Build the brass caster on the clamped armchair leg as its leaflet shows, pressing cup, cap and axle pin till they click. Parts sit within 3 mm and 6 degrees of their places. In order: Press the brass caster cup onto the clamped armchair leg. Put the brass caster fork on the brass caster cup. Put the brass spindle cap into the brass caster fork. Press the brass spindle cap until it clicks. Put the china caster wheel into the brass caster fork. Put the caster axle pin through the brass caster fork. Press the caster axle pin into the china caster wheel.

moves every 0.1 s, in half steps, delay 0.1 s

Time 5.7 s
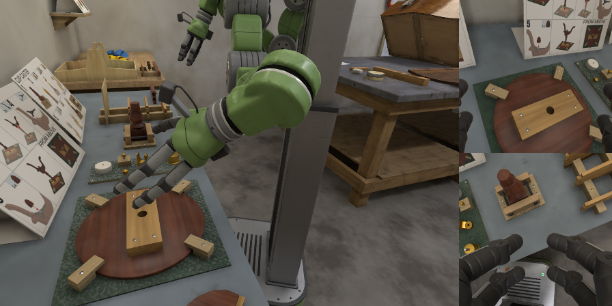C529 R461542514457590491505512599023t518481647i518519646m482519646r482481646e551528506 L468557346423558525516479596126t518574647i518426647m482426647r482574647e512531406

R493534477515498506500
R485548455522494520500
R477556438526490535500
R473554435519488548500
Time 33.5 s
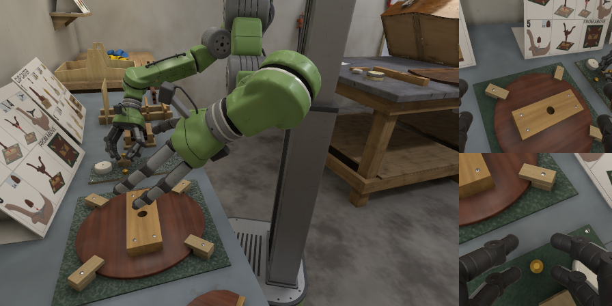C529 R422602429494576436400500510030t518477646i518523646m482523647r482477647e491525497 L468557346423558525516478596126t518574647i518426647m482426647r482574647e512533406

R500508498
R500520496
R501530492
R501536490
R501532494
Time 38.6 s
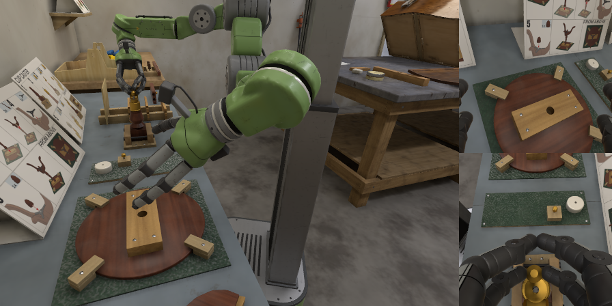C529 R416565487521576439405500468000t518495646i518508646m482513646r482483646e479507517 L468557346423558525516479596126t518574647i518426647m482426647r482574647e512533405

hold
hold
hold
hold
R497500508
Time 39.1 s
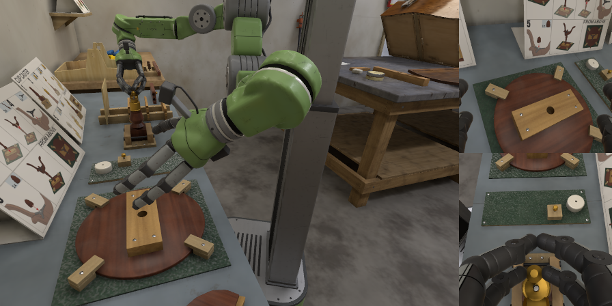C529 R416565487521577439405500468000t518495646i518508646m482513646r482483646e479507517 L468557346423558525516478596126t518574647i518426647m482426647r482574647e512533405

R496502517500500502500
R496504519
R498506514
R499508508
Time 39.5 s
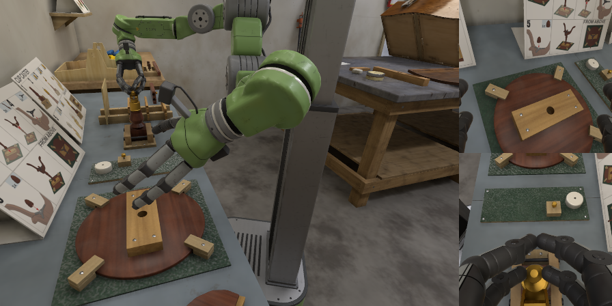C529 R414566490520577439405500468000t518495646i518508646m482513646r482483646e478507518 L468557346423558525516479596126t518574647i518426647m482426647r482574647e512533405

R500510504
R502510502
R502508500
hold
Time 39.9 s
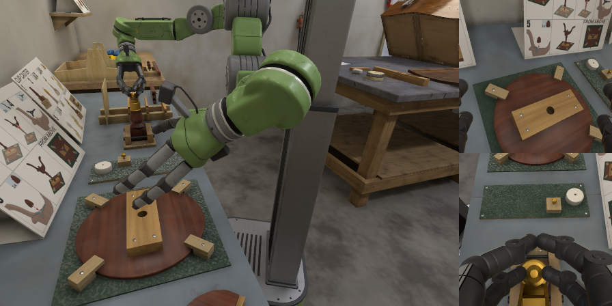C529 R414568491520577439405500468000t518495646i518508646m482513646r482483646e477507518 L468557346423558525516479596126t518574647i518426647m482426647r482574647e512533405

Ri500497499
hold
hold
R502504502t500500499i500498499m500497499r500504499
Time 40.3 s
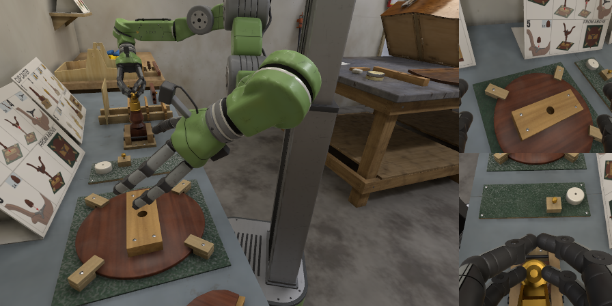C529 R414569491520577439405500468000t518496646i518509646m482513646r482483647e477508518 L468557346423558525516479596126t518574647i518426647m482426647r482574647e512533405

R502506502t500491500i500506500m500503500r500499499
R502504502t500482501i500515501m500509501r500494500
Rt500480501i500517501m500511501r500493500
Rt500487500m500509500r500494500
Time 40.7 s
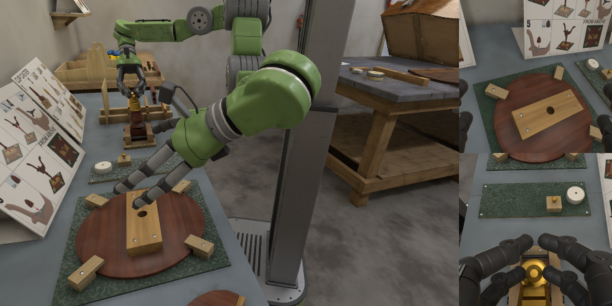C529 R414570491520577439405500468010t518487646i518513646m482516646r482481646e477508518 L468557346423558525516479596126t518574647i518426647m482426647r482574647e512533405

hold
Ri500502500
hold
Rt500501500
Ri500499499
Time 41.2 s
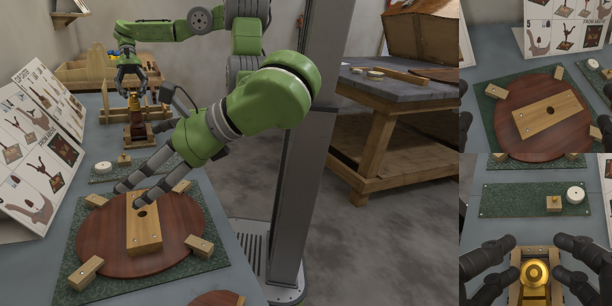C529 R414570491520577439405500468034t518475646i518525647m482525646r482475646e477508518 L468557346423558525516479596126t518574647i518426647m482426647r482574647e512533405

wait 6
R504496500t500504500i500496500m500495500r500504500
R504494502
R502492502t500504500r500504500
R502490502t500504500i500496500m500495500r500504500
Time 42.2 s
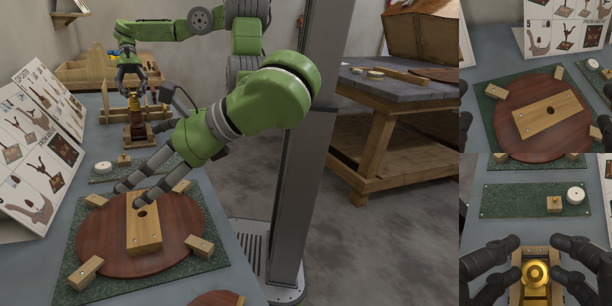C529 R414569491520577439405500468026t518479646i518521646m482520646r482479646e477508518 L468557346423558525516479596126t518574647i518426647m482426647r482574647e512533405

R502488502t500504500i500496500m500495500r500504500
R504488502t500504500r500504500
R504488502t500504500i500496500m500495500r500504500
R502490502t500504500i500496500m500495500r500504500
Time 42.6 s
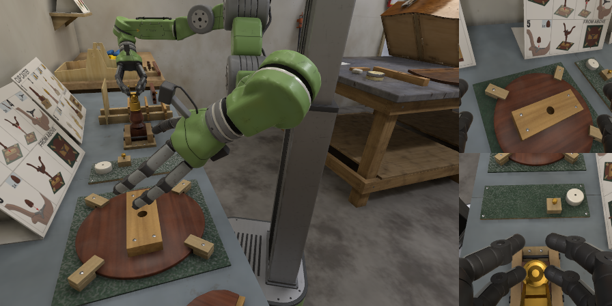C529 R415567491520577439405500468017t518484646i518517646m482516646r482483646e478507518 L468557346423558525516479596126t518574647i518426647m482426647r482574647e512533405

R502492502t500504500i500496500m500495500r500504500
R502494502t500504500i500496500m500495500r500504500
Rt500504500i500496500m500495500r500504500
R502498500t500504500i500496500m500495500r500504500
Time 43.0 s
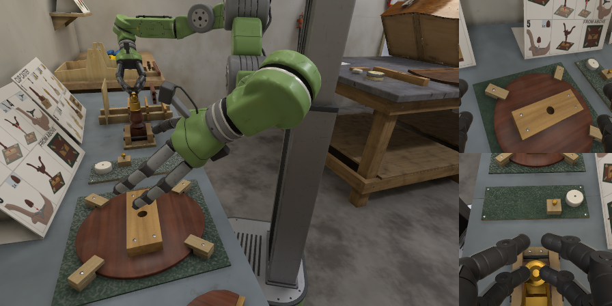C529 R415566491520577439405500468008t518489646i518512646m482510647r482488646e478506518 L468557346423558525516479596126t518574647i518426647m482426647r482574647e512533405

Rt500504500i500496500m500495500r500504500
Rt500504500i500496500m500496500r500504500
Rt500504500i500496500r500504500
R502504502i500496500r500505500
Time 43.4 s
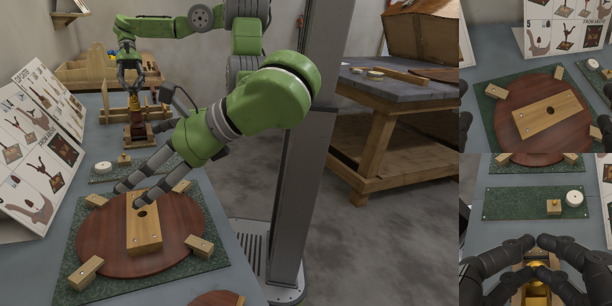C529 R414566491520577439405500468000t518493646i518509646m482506647r482491647e477506518 L468557346423558525516479596126t518574647i518426647m482426647r482574647e512533405

R502510502t500501500i500499500m500497499r500502499
R502512502t500507497i500490496m500488495r500510496
R504516502t500508496i500488494m500486493r500513494
R504520502t500503498i500495497m500493497r500506497
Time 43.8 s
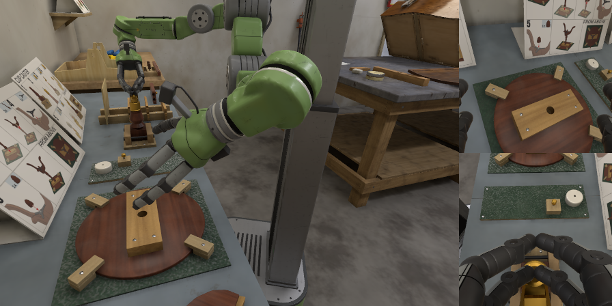C529 R414567491520577439405499468000t518495646i518507647m482505647r482491647e477507518 L468557346423558525516478596126t518574647i518426647m482426647r482574647e512533405

R504524504i500496498
Rr500507498
hold
hold
